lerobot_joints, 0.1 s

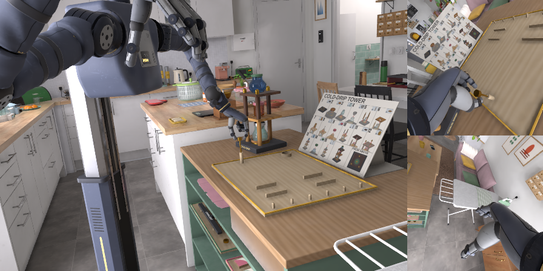R joints -18 69 60 117 81 -98 8, 374 -500 499, 0 0 -100, 100 0 0, 96, tips 15 -12 123, 21 106 124, 4 106 125, -13 107 122, -28 104 102. L joints 77 88 -135 122 -10 -34 101, 335 390 129, 0 0 -100, -100 -2 0, 14, tips 15 -27 125, 15 -68 125, 6 -43 74, -10 -40 66, -22 -39 59. Torso joints 876. Base. Camera 564 -992 496, -27 93 -24, 96 25 -9
{"right_j1.pos": -18.2, "right_j2.pos": 69.3, "right_j3.pos": 60.1, "right_j4.pos": 116.5, "right_j5.pos": 80.9, "right_j6.pos": -98.0, "right_j7.pos": 8.3, "right_grip.pos": 100, "right_thumb_x.pos": 14.9, "right_thumb_y.pos": -12.0, "right_thumb_z.pos": 123.1, "right_index_x.pos": 21.1, "right_index_y.pos": 105.7, "right_index_z.pos": 124.2, "right_middle_x.pos": 3.9, "right_middle_y.pos": 106.3, "right_middle_z.pos": 125.3, "right_ring_x.pos": -12.5, "right_ring_y.pos": 106.7, "right_ring_z.pos": 121.6, "right_little_x.pos": -28.2, "right_little_y.pos": 104.4, "right_little_z.pos": 102.2, "left_j1.pos": 76.9, "left_j2.pos": 88.2, "left_j3.pos": -135.4, "left_j4.pos": 121.5, "left_j5.pos": -10.2, "left_j6.pos": -34.0, "left_j7.pos": 101.1, "left_grip.pos": 15, "left_thumb_x.pos": 15.2, "left_thumb_y.pos": -26.6, "left_thumb_z.pos": 124.6, "left_index_x.pos": 14.9, "left_index_y.pos": -68.3, "left_index_z.pos": 125.2, "left_middle_x.pos": 6.4, "left_middle_y.pos": -43.3, "left_middle_z.pos": 74.0, "left_ring_x.pos": -9.8, "left_ring_y.pos": -40.1, "left_ring_z.pos": 66.3, "left_little_x.pos": -21.7, "left_little_y.pos": -39.4, "left_little_z.pos": 59.5, "t1.pos": 875.9, "forward.pos": 0.0, "left.pos": 0.0, "turn_left.pos": 0.0}

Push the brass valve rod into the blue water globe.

{"right_j1.pos": -18.2, "right_j2.pos": 69.3, "right_j3.pos": 60.1, "right_j4.pos": 116.5, "right_j5.pos": 80.9, "right_j6.pos": -97.9, "right_j7.pos": 8.3, "right_grip.pos": 100, "right_thumb_x.pos": 14.9, "right_thumb_y.pos": -12.0, "right_thumb_z.pos": 123.1, "right_index_x.pos": 21.1, "right_index_y.pos": 105.6, "right_index_z.pos": 124.2, "right_middle_x.pos": 3.9, "right_middle_y.pos": 106.3, "right_middle_z.pos": 125.3, "right_ring_x.pos": -12.6, "right_ring_y.pos": 106.7, "right_ring_z.pos": 121.6, "right_little_x.pos": -28.2, "right_little_y.pos": 104.3, "right_little_z.pos": 102.2, "left_j1.pos": 76.8, "left_j2.pos": 88.2, "left_j3.pos": -135.4, "left_j4.pos": 121.5, "left_j5.pos": -10.1, "left_j6.pos": -34.0, "left_j7.pos": 101.0, "left_grip.pos": 6, "left_thumb_x.pos": 15.1, "left_thumb_y.pos": -30.1, "left_thumb_z.pos": 124.6, "left_index_x.pos": 15.2, "left_index_y.pos": -63.9, "left_index_z.pos": 125.3, "left_middle_x.pos": 6.4, "left_middle_y.pos": -43.3, "left_middle_z.pos": 74.0, "left_ring_x.pos": -9.8, "left_ring_y.pos": -40.1, "left_ring_z.pos": 66.4, "left_little_x.pos": -21.5, "left_little_y.pos": -39.5, "left_little_z.pos": 59.5, "t1.pos": 875.9, "forward.pos": 0.0, "left.pos": 0.0, "turn_left.pos": 0.0}
